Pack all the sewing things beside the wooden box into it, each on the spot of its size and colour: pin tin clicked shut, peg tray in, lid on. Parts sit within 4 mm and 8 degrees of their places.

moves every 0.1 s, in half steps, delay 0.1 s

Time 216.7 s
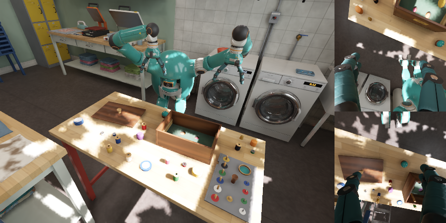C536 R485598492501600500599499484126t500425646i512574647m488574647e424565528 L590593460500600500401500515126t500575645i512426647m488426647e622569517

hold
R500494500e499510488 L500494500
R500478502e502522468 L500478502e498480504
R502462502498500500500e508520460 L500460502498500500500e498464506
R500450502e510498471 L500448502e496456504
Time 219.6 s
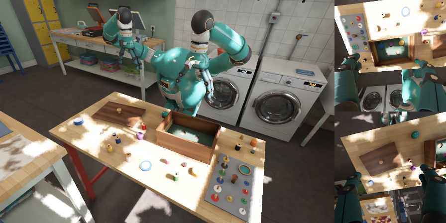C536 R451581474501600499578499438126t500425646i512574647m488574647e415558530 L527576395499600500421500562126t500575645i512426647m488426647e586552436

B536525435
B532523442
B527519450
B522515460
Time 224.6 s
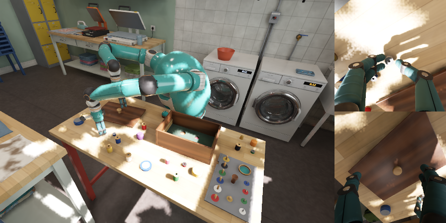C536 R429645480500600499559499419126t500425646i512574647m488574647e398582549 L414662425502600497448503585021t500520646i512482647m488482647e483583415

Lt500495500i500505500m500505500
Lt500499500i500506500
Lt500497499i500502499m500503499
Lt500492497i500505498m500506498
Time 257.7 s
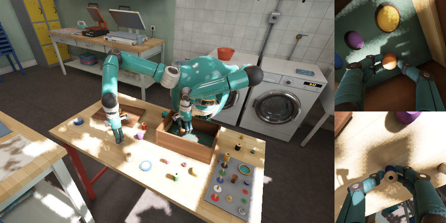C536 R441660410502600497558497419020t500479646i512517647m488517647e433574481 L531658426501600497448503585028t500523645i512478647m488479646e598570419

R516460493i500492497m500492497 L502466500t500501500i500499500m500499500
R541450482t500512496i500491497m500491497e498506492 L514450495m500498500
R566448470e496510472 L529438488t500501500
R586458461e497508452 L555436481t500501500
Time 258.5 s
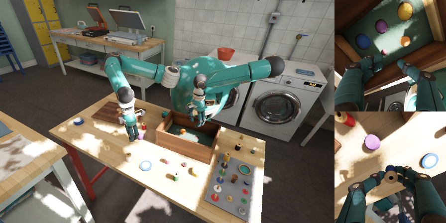C536 R465646399502600497558497419019t500481646i512517647m488517647e433576468 L548638421501600497448503585031t500525645i512477647m488476646e619559419

R596496457 L600480464e601492510
R598498457 L600486464
R598498457 L602490464
R596498457 L604498464
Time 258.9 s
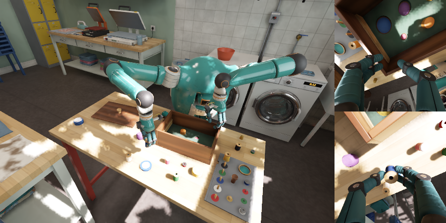C536 R487645389502600497558497419019t500481646i512517647m488517647e438579448 L570633413501600497448503585031t500525645i512476647m488476646e641557421

R598496457 L602508464e590516527
R596496457e559506413 L594528467e578520526
R598498455e567502416 L587544471
R596498455498500500500 L563556478
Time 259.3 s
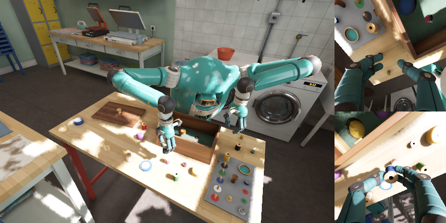C536 R508644380502600498558497419019t500481646i512517647m488517647e449581428 L592635406501600497448503585031t500525645i512476647m488476646e662561427

R598498457 L537562488
R598498457 L518552495
R598498457 L506536498
R596498457 L500524500
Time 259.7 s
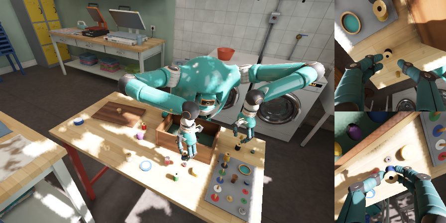C536 R530644370502600498558497419019t500481646i512517647m488517647e465583412 L602647402501600497448503585031t500525645i512476647m488476646e668567427

R596500457e594500455 L500516500
R596504457 L500510500
R596506457
R580510463
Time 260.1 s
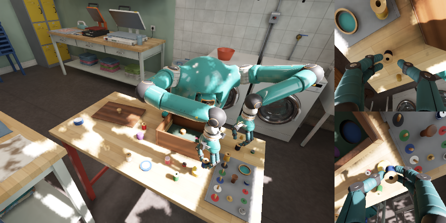C536 R551644361502600498558497419019t500481646i512517647m488517647e486584401 L602652402502600497448503585031t500525645i512476647m488476646e668570426

R565514472
R541518482
R523520489
R510520493
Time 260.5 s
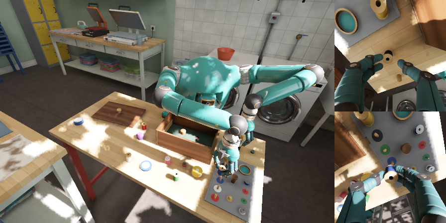C536 R565647354502600498558497419019t500481646i512517647m488517647e502587397 L602652402501600497448503585031t500525645i512476647m488476646e668570426

R504516498
hold
hold
hold
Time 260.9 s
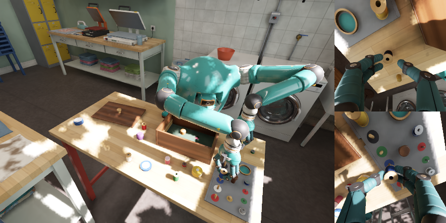C536 R567650353502600497558497419019t500481646i512517647m488517647e504589397 L602651402501600497448503585031t500525645i512476647m488476646e668570426

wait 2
R500502502 L500502500
R500506504 L502506498
R502510504 L502508498
R502512502 L502508498
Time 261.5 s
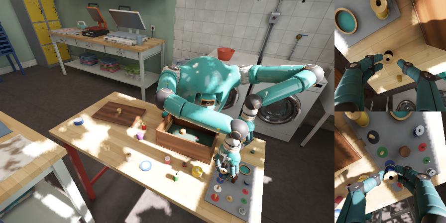C536 R567651354502600497558497419019t500481646i512517647m488517647e503590397 L602652402501600497448503585031t500525645i512476647m488476646e668570426

R500510502 L504510498
R500510502 L504510498
R500510500 L502510498
R500510500 L502510498
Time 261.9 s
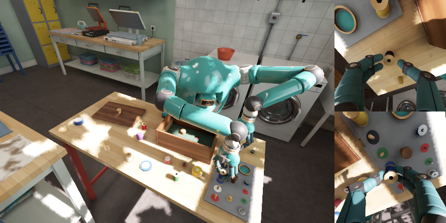C536 R567653354502600497558497419019t500481646i512517647m488517647e503591397 L603654401501600497448503585031t500525645i512476647m488476646e669571426

R500510500 L502510498
R500512500 L502510498
R500512500 L500510500
R500512500 L500510500
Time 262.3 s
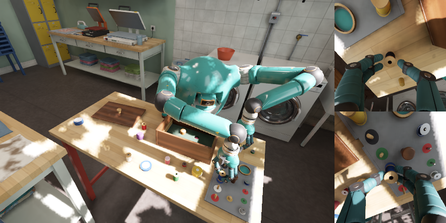C536 R567656354502600497558497419019t500481646i512517647m488517647e503592397 L603657401502600497448503585031t500525645i512476647m488476646e669573425

R500510500e502496500 L500510500
R500510500 L500510500e496498498
R500508500 L500510500
R500506500 L500510500
